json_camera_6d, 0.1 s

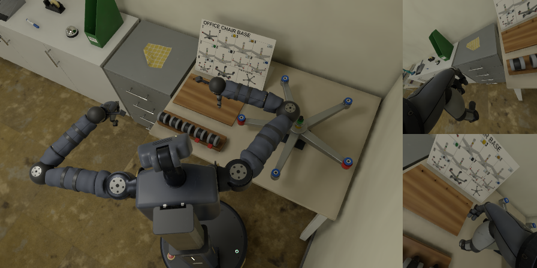R 107 -162 1599, 1 62 79, 50 -69 53, 60, tips 15 9 124, 23 84 125, 6 84 125, -10 40 66, -21 39 60. L -397 -81 1575, 11 46 88, 1 88 -47, 28, tips 16 -17 107, 16 -77 107, 6 -43 74, -10 -40 66, -21 -39 60. Base. Camera 2300, -11 -46 -88
{"right": {"position": [0.107, -0.162, 1.599], "rotation": [-0.868, -0.388, 0.309, 0.496, -0.686, 0.532], "gripper": 0.060, "thumb": [0.015, 0.009, 0.124], "index": [0.023, 0.084, 0.125], "middle": [0.006, 0.084, 0.125], "ring": [-0.010, 0.040, 0.066], "little": [-0.021, 0.039, 0.060]}, "left": {"position": [-0.397, -0.081, 1.575], "rotation": [0.994, -0.056, -0.090, 0.007, 0.884, -0.468], "gripper": 0.028, "thumb": [0.016, -0.017, 0.107], "index": [0.016, -0.077, 0.107], "middle": [0.006, -0.043, 0.074], "ring": [-0.010, -0.040, 0.066], "little": [-0.021, -0.039, 0.060]}, "base": [0.000, 0.000, 0.000]}

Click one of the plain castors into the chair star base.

{"right": {"position": [0.043, -0.156, 1.610], "rotation": [-0.869, -0.389, 0.306, 0.495, -0.686, 0.532], "gripper": 0.060, "thumb": [0.015, 0.010, 0.124], "index": [0.023, 0.084, 0.125], "middle": [0.006, 0.084, 0.125], "ring": [-0.011, 0.040, 0.066], "little": [-0.021, 0.039, 0.059]}, "left": {"position": [-0.397, -0.080, 1.575], "rotation": [0.994, -0.056, -0.092, 0.007, 0.884, -0.468], "gripper": 0.028, "thumb": [0.015, -0.016, 0.107], "index": [0.016, -0.077, 0.108], "middle": [0.006, -0.043, 0.074], "ring": [-0.010, -0.040, 0.066], "little": [-0.021, -0.039, 0.060]}, "base": [0.000, 0.000, 0.000]}
